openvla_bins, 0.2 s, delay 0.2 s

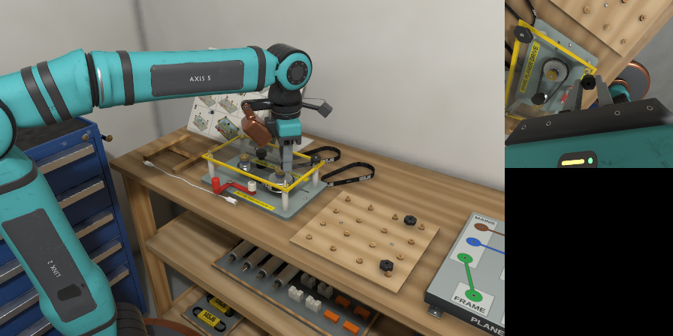R 77 -12 920, 4 86 51, 11 50 -86, 25. Camera 612, -5 -86 -51

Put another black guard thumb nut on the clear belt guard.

128 129 128 127 128 129 1
